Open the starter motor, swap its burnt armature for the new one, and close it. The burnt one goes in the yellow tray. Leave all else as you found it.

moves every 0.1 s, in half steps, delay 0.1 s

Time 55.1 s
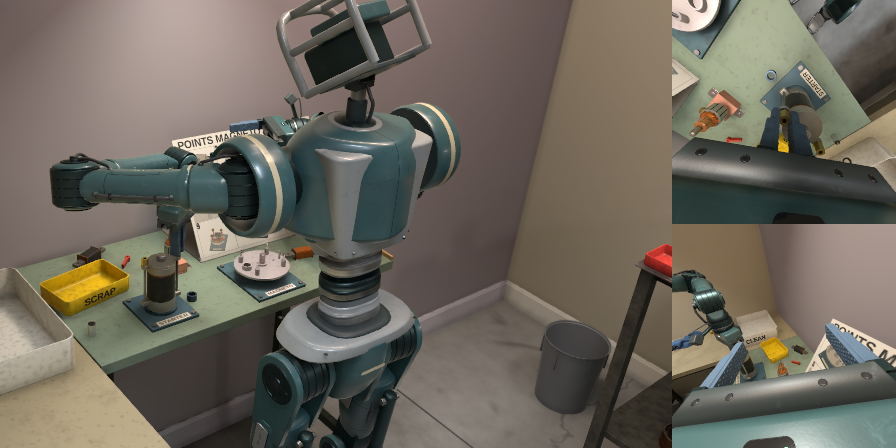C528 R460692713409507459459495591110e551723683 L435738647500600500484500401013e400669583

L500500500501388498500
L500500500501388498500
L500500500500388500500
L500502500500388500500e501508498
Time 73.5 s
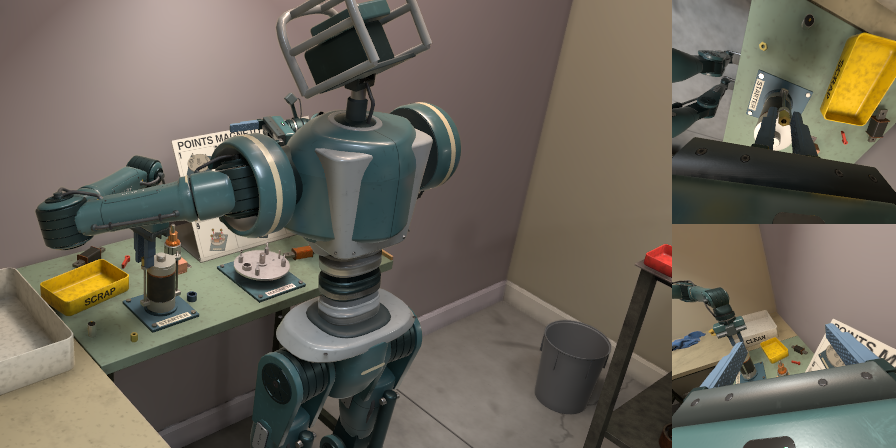C528 R460692713409507459459495591110e551723683 L420739634500600500427500569021e401677562

L500500500502606501500
L500500500502610501500
L500500500500614500500e497488503
L500500500500612500500
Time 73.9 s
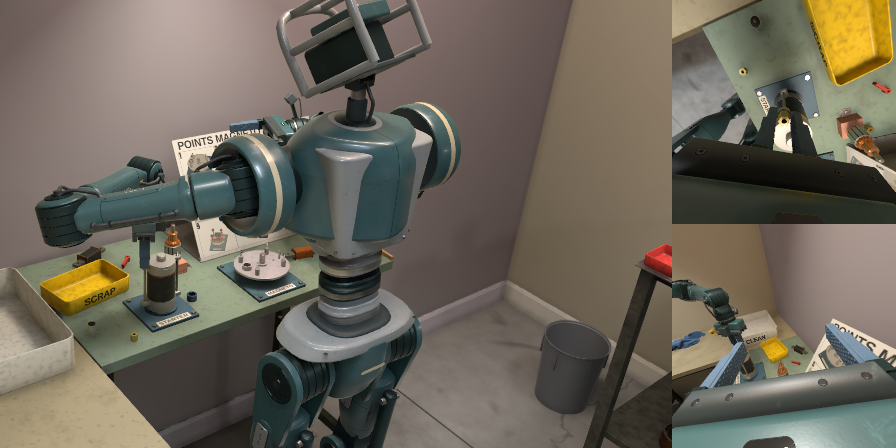C528 R460692713409507459459495591110e551723683 L420739634500600500493500600021e401676562

L500500500500612500500
L500500500500612500500
L500500500500612500500
L500500500502612501500e497486501
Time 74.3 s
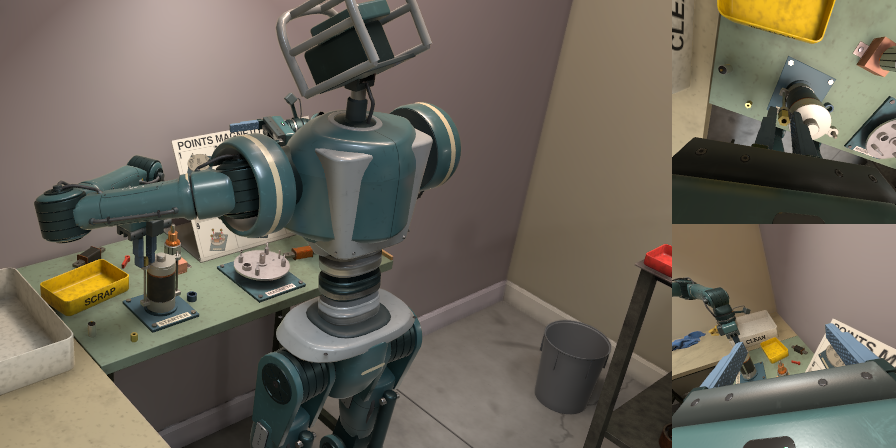C528 R460692713409507459459495591110e551723683 L420739634500600500570500571021e400674562

L500498500502614501500
L498498499500610500500
L500500500500610500500
L500500500500612500500
